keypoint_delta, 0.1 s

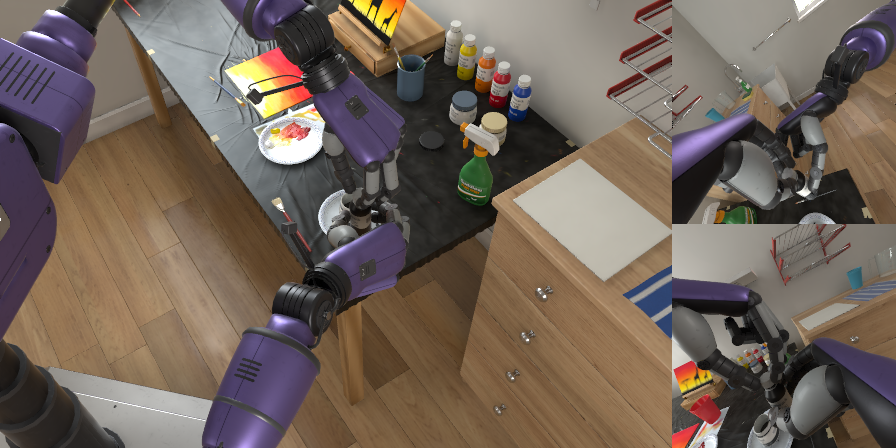R 4 1141 889, -13 48 87, 99 -1 16, 39, tips 26 48 217, 41 112 219, 11 113 218, -17 75 98, -39 73 89. L -1 1065 895, 0 100 1, -73 -1 68, 19, tips 27 -58 217, 42 -103 219, 11 -105 218, -18 -75 98, -39 -73 89. Camera 1339, -4 80 61, 100 5 0

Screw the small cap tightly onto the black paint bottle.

R501500499512498503483499499t506524493i499488496m500491497r499500500l501500500 L500501502516501489487500503t501486496i498508497m500506498r499499500l501500500
